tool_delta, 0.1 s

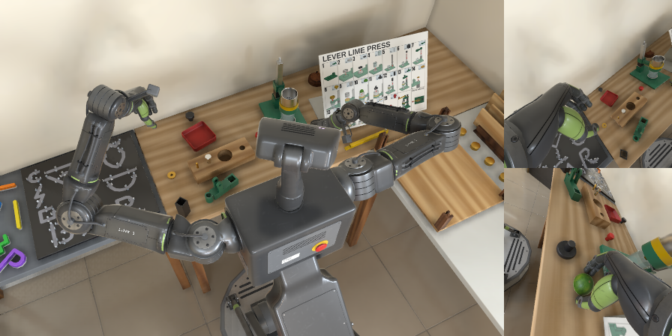R 201 1294 958, 0 100 1, -100 0 10, 51, tips 15 13 125, 24 79 126, 6 79 126, -10 40 66, -21 39 59. L -294 897 774, 25 97 5, 15 1 -99, 35, tips 16 -21 125, 21 -72 125, 5 -72 125, -13 -72 122, -27 -75 109. Base. Camera 1309, -2 83 56, 100 3 0

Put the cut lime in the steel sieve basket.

R501499500500500500492t500504500i500495500m500495500r500500500l500500500 L500500500500500500501t500500500i500499500m500500500r500500500l500500500 B500500500
